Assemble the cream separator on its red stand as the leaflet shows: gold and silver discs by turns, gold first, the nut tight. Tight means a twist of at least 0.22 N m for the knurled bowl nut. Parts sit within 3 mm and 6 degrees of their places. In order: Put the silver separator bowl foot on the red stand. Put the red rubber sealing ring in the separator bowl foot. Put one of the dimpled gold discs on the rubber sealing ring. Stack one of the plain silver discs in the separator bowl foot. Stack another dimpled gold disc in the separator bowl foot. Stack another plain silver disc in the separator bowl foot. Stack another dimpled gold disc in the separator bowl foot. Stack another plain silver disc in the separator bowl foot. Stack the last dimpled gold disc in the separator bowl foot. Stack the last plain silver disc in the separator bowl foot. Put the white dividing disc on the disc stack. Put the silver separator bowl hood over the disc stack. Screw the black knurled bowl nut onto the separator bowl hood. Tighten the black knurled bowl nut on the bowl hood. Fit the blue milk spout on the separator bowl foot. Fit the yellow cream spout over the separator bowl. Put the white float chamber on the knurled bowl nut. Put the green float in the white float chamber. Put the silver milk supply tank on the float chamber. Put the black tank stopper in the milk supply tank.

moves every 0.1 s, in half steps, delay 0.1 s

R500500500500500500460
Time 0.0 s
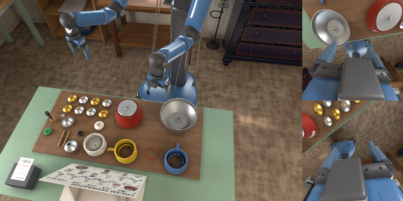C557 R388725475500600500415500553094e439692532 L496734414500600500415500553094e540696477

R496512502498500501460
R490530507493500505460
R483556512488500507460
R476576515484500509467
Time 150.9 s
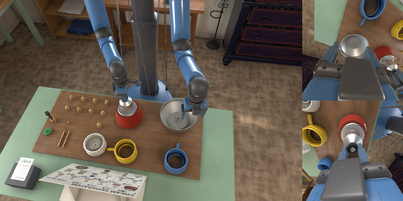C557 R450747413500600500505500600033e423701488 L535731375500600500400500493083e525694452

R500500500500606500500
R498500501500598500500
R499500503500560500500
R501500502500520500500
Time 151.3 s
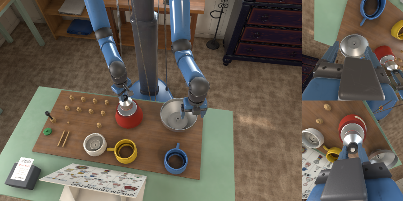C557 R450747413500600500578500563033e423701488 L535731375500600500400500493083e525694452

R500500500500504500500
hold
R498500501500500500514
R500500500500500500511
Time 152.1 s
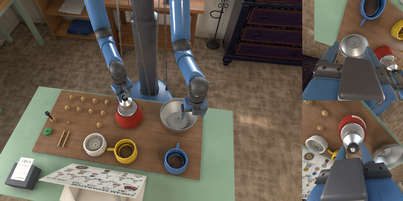C557 R450747413500600500580500560044e423701488 L535731375500600500400500493083e525694452

R500500500500414500500
R500500500500398500500
R500500500500396500500
R500500500500394500500
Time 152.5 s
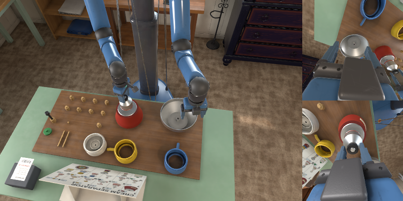C557 R450747414500600500528500596044e423701488 L535731375500600500400500493083e525694452

R498500501500394500500
R498498501500394500500
R501498502500394500500
R501500502500396500500
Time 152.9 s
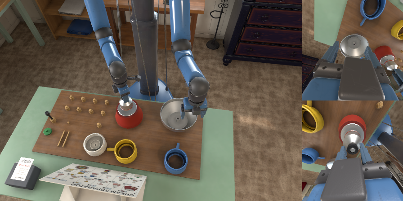C557 R450747414500600500449500586044e423701488 L535731375500600500400500493083e525694452

R500500500500396500500
R500500500500396500500
R500500500500394500500
R500500500500394500500
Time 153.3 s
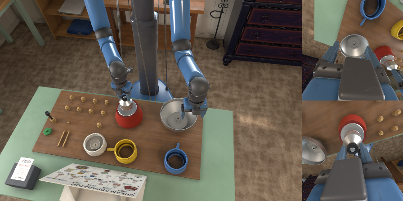C557 R450747414500600500403500523044e423701488 L535731375500600500400500493083e525694452

R500498500500394500500
R500498500500394500500
R500500500500396500500
R500500500500396500500
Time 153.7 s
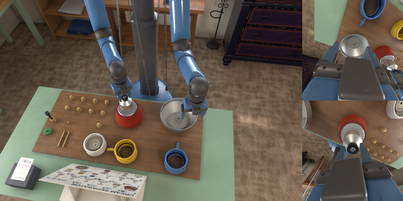C557 R450747414500600500423500436044e423701488 L535731375500600500400500493083e525694452

R500498500500394500500
R500498500500394500500
R498500501500396500500
R499500503498394501500
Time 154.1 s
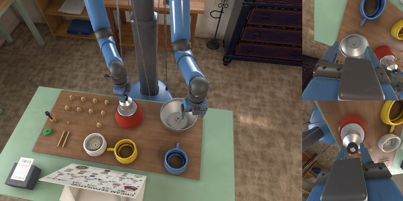C557 R450747413500600501483501401044e423701487 L535731375500600500400500493083e525694452

R501500502498394501500
R500500500500394500500
R500500500500394500500
R500500500500396500500
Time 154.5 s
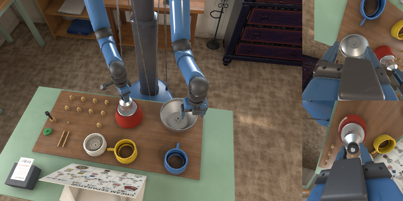C557 R450747414500600500560500420044e423701488 L535731375500600500400500493083e525694452

R500498500500396500500
R500498500500394500500
R500500500500402500500
R500500500500440500500
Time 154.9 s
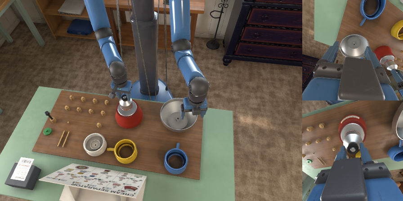C557 R450747414500600500599500488044e423701488 L535731375500600500400500493083e525694452

R501500502500480500500
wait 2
R500498500500500500460
R500498500500500500460
R500500500498500501460
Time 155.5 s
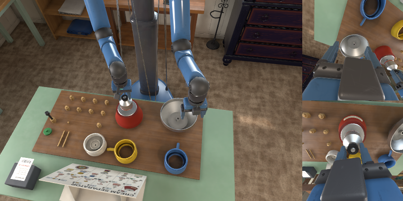C557 R450747414500600500600500506044e423701488 L535731375500600500400500493083e525694452

R500500500
hold
hold
hold
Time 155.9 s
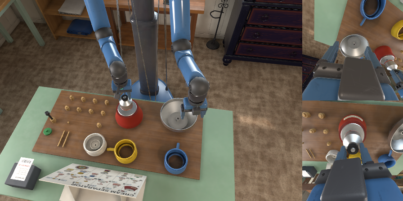C557 R450747414499600500600501506041e423701488 L535731375500600500400500493083e525694452

R500500500500500500466
R500500500500508500500
R500500500500542500500
R500500500500578500500
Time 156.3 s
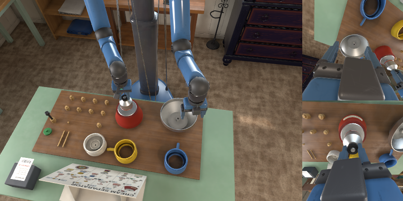C557 R450747414499600500600501499033e423701488 L535731375500600500400500493083e525694452

R500500500499594498500
R498500501499598498500
R500500500500598500500
R500500500500598500500
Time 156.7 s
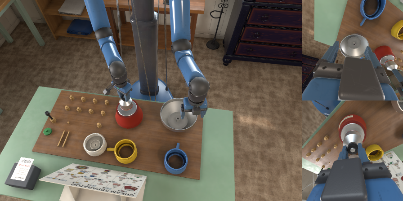C557 R450747414500600500575500433033e423701488 L535731375500600500400500493083e525694452

R500500500500598500500
R498500501500598500500
R498500501500598500500
R498500501500598500500
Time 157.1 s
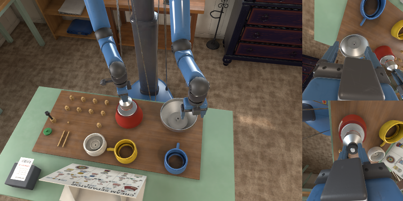C557 R450747414500600500509500400033e423701488 L535731375500600500400500493083e525694452

R500500500500598500500
R500500500500598500500
R498500501500598500500
R498500501500598500500
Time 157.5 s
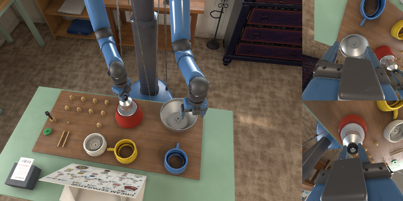C557 R450747413500600500438501422033e423701488 L535731375500600500400500493083e525694452

R498500501500598500500
R501500502501598502500
R501500502501598502500
R499500503500596500500
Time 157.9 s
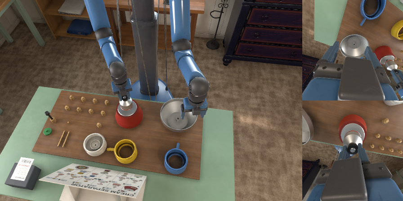C557 R450747413500600500401500486033e423701488 L535731375500600500400500493083e525694452

R498498501500596500500
R498498501500598500500
R501498502500598500500
R501498502500598500500
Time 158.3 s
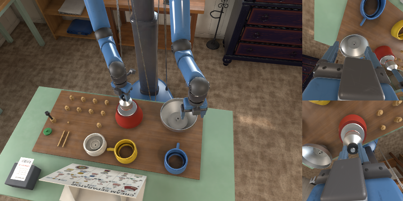C557 R450747413500600500424501564033e423701488 L535732375500600500400500493083e525694452

R500498500500598500500
R500498500502592499500
R501498502500556500500
R501498502500518500500
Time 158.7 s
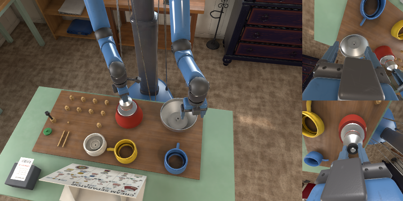C557 R450747413500600500473500596033e423701488 L535731375500600500400500493083e525694452

hold
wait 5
R502498504
hold
hold
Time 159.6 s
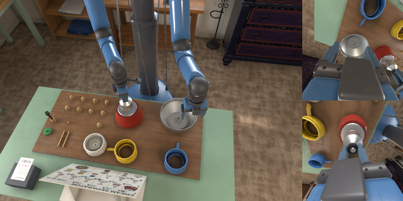C557 R450747414500600499476501597033e423701488 L535731375500600500400500493083e525694452

R501498502502528499500
R501498502502556499500
R501498502500564500500
R501498502500560500500
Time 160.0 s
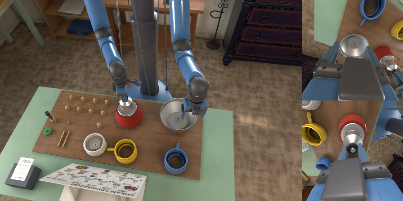C557 R450747414500600499503501600033e423701488 L535731375500600500400500493083e525694452

R501498502502538499500
hold
hold
R501496502500528500500
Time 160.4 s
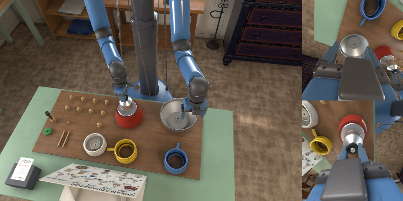C557 R450747414500600499525501597033e423701488 L535731375500600500400500493083e525694452

R501496502500550500500
R501496502502536499500
hold
hold
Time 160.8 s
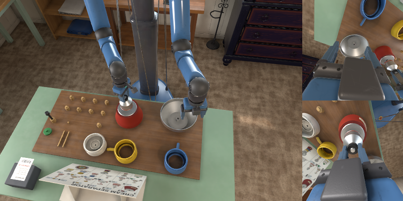C557 R450747414500600500546501589033e423701488 L535732375500600500400500493083e525694452

R501496502500518500500
R501496502500532500500
R501496502500524500500
hold
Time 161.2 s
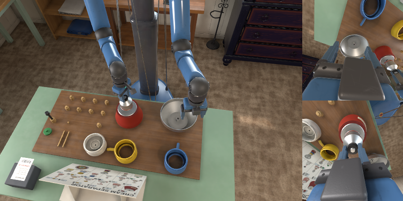C557 R450747414500600499556501583033e423701488 L535731375500600500400500493083e525694452

hold
R501496502502492499500
R501496502502482499500
R501496502500486500500
